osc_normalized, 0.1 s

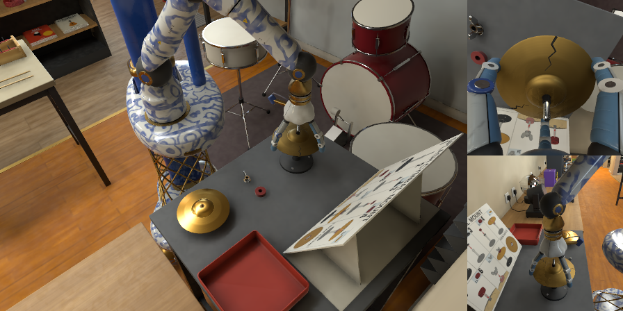R 363 349 107, 0 0 -100, -6 100 0, 142, tips 0 -80 147, 71 41 146, -72 41 146. Base. Camera 1015 -16 824, -67 16 -72, 33 94 -9

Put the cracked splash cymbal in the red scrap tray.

[0.000, 0.000, 0.000, 0.000, 0.000, 0.000, -0.83, 0.000, 0.034, -0.002, -0.042, -0.024, -0.006, 0.040, -0.024, -0.009, 0.000, 0.000, 0.000]
